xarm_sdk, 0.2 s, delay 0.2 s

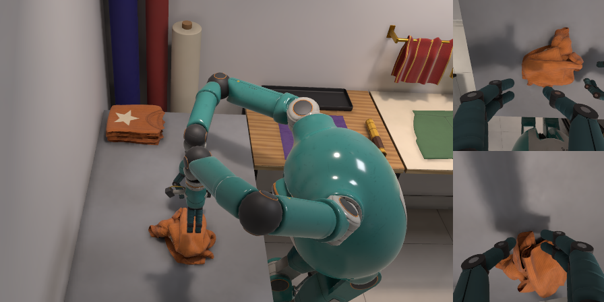R 442 -87 69, 3 16 -99, -96 27 2, 39, tips 0 -29 146, 12 27 147, -12 27 147. L 435 116 180, 0 0 -100, 0 -100 0, 46, tips 0 32 146, 12 -31 146, -12 -31 146. Base. Camera 484 1099 1290, -9 -76 -65, -100 5 9
right.set_servo_cartesian([441.8, -87.2, 68.6, 178.9, 9.4, -105.8])
right.set_gripper_position(265)
right.move_thumb(0.0, -29.0, 145.6)
right.move_index(11.5, 27.4, 146.9)
right.move_middle(-11.5, 27.4, 146.9)
left.set_servo_cartesian([435.3, 116.2, 180.4, -180.0, 0.0, 0.1])
left.set_gripper_position(309)
left.move_thumb(0.0, 32.1, 145.5)
left.move_index(11.5, -30.9, 146.4)
left.move_middle(-11.5, -30.9, 146.4)
base.move(0.0, 0.0, 0.0)

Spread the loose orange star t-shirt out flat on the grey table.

right.set_servo_cartesian([438.3, -79.5, 63.5, 179.7, 10.6, -95.9])
right.set_gripper_position(266)
right.move_thumb(0.0, -29.3, 145.9)
right.move_index(11.5, 27.8, 147.0)
right.move_middle(-11.5, 27.8, 147.0)
left.set_servo_cartesian([435.2, 116.3, 180.4, -180.0, 0.0, 0.1])
left.set_gripper_position(313)
left.move_thumb(0.0, 32.4, 145.6)
left.move_index(11.5, -31.2, 146.4)
left.move_middle(-11.5, -31.2, 146.4)
